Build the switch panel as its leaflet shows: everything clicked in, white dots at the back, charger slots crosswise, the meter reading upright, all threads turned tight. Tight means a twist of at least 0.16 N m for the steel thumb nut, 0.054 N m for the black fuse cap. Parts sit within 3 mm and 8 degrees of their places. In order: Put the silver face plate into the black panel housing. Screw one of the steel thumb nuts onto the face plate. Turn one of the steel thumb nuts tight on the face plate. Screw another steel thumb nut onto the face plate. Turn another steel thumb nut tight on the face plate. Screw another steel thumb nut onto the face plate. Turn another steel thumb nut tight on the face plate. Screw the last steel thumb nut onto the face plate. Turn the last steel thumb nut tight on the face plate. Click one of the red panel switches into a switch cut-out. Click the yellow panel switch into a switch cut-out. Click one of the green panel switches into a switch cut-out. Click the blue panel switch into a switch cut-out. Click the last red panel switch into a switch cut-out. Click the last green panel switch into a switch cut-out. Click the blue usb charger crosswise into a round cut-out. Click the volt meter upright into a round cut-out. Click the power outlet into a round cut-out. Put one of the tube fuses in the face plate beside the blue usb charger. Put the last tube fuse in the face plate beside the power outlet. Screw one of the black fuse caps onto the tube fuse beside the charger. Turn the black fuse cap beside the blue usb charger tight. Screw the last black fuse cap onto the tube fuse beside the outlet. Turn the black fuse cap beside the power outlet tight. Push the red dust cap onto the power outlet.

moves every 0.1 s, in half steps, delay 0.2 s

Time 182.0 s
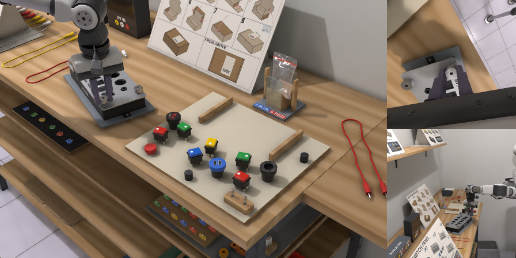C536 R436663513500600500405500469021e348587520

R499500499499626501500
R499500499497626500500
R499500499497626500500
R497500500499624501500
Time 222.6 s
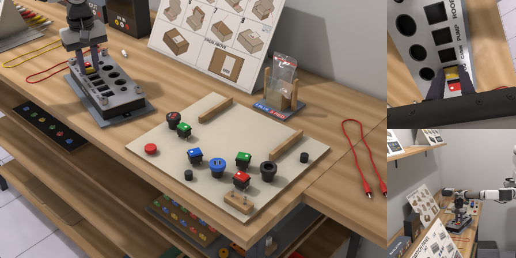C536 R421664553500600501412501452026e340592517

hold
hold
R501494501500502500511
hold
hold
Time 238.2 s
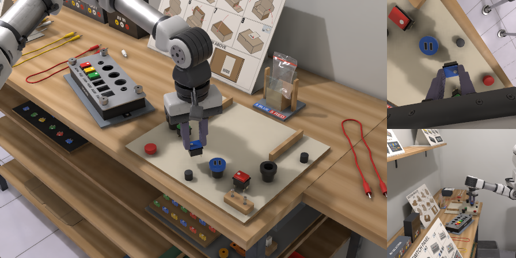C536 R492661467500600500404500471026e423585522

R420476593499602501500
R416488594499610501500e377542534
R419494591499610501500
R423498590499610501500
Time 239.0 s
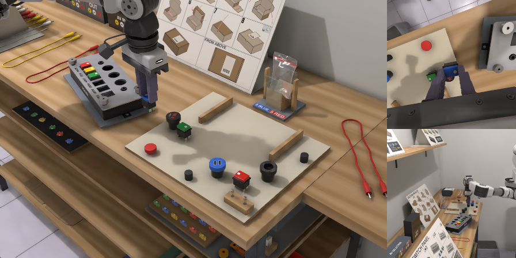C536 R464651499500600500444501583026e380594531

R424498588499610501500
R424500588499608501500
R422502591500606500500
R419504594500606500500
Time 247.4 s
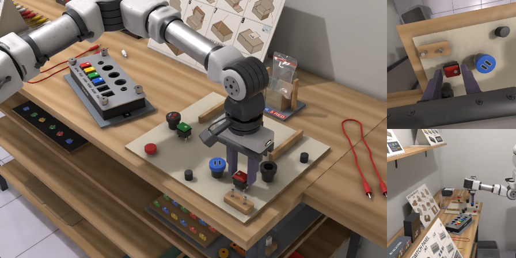C536 R516668445500600500425500566037e451598507

hold
hold
R500496500
R500472500
R497446503500502500500
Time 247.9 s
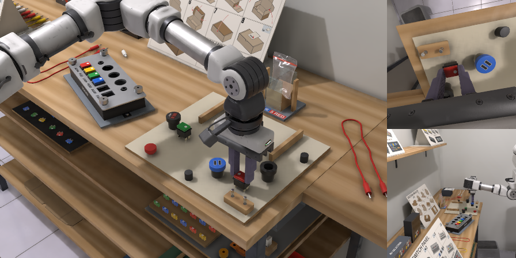C536 R516668445500600500425500566026e451598506

R482432516500510500500
R462436536500522500500
R438450565499540501500
R415466587499556501500e403498571
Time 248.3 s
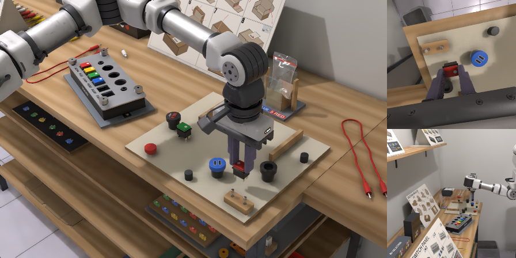C536 R515659446500600500427500568026e449594507

R402482600499566501500e383514577
R397492603500570503500
R397498603500574503500
R397500603500576503500
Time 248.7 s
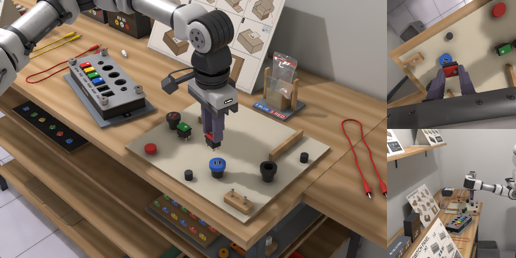C536 R499651462501600500455501589026e430592520

R397500603499578501500
R397500603499578501500
R397498603499578501500
R397498603499576501500
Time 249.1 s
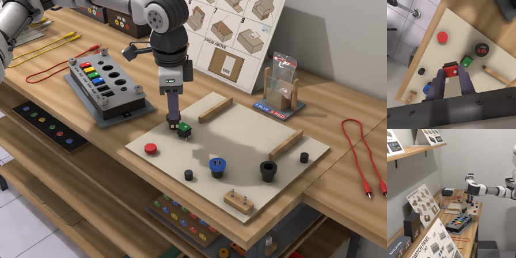C536 R479651483501600500505500600026e403596531

R395498605499574501500e361540489
R395500605499572501500e365520476
R398504602499568501500e371502466
R406510596500562500500e387500461
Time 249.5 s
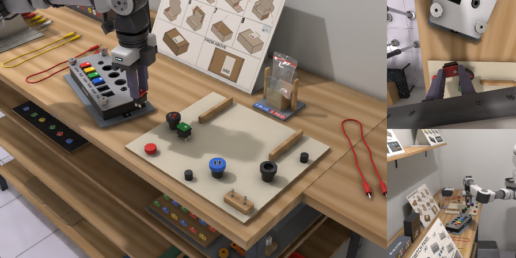C536 R458650503501600500555500584026e373603531

R428518572500546500500e422518469
R454522547501528501500
R480516522501514501500
hold
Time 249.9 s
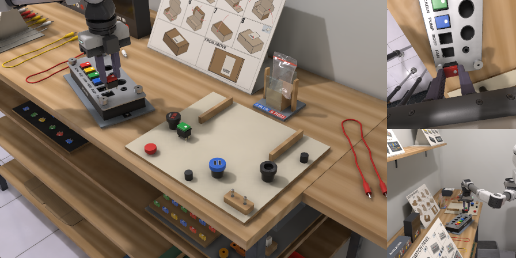C536 R439652522501600499584500554026e350605525

R500500500
hold
hold
R500508500
R500514500
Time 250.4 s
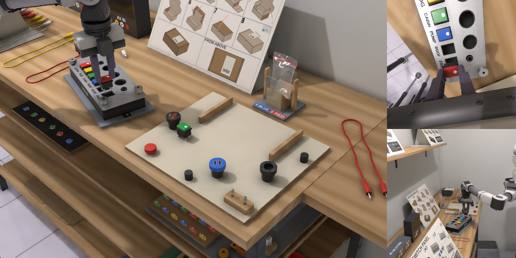C536 R437654525500600500587500549026e348607523

R501518501
R501516501500498500500
R500518500
R500522500
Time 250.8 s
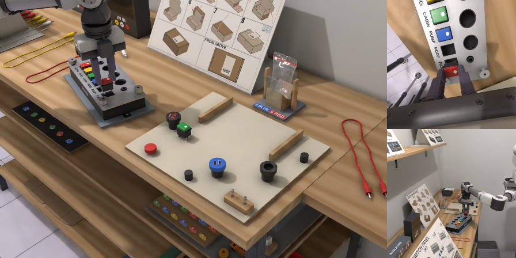C536 R437656525500600500587500549026e348608523

R500524500
R500524500
R500524500
R500524500
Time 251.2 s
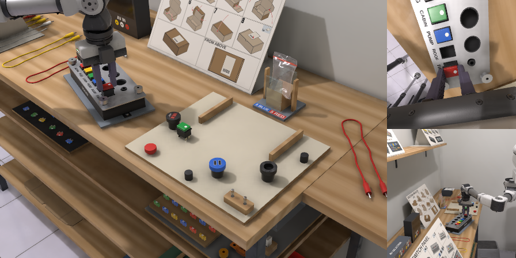C536 R437660525500600500587500550026e348610524

R500524500
R500524500
R500524500
hold
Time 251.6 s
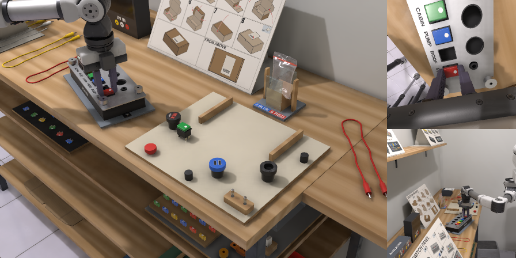C536 R437664525501600500587499550026e347612523

hold
R500510500
R500498500
R500494500
hold
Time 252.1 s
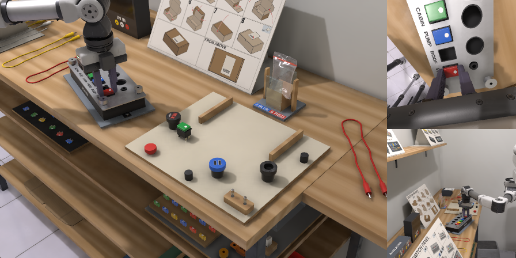C536 R437664525501600500587499550026e347612523

hold
R500494500499500501510
R500494500499500501506
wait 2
R501496499
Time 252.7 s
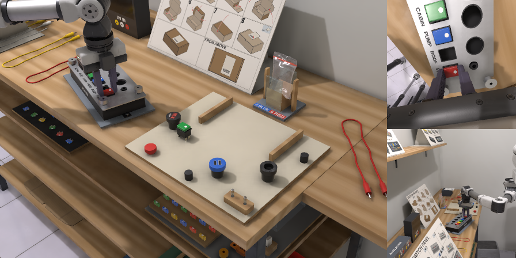C536 R437664525501600500587499550026e347612523

R506482497
R514466491500504500500
R543464468500526500500
R574476446500552500500
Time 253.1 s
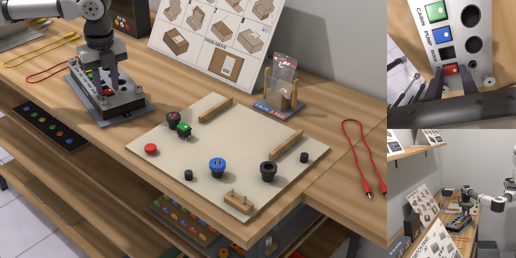C536 R437662524500600500587500550032e348610524

R602492428500576500500
R611502420500588500500
R615510416500594500500e646510528
R614514417500596500500
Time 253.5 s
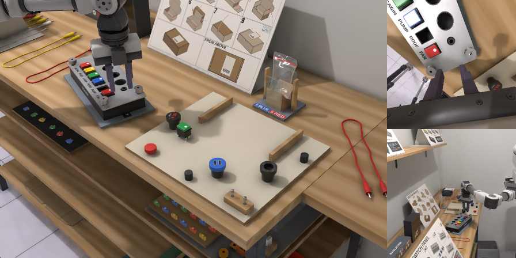C536 R450656515500600500598500521032e362607529

R613518419497592500500
R604520425499582499500
R580524443499560499500
R551526462500538500500
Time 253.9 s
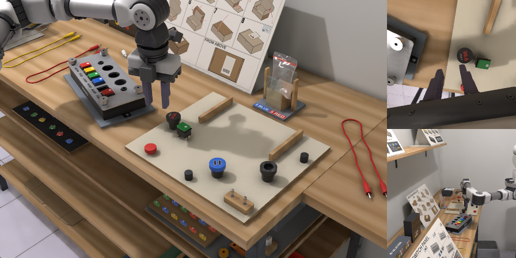C536 R473659499499600500590501457032e391609533

R523518483500518500500
hold
hold
R500498500
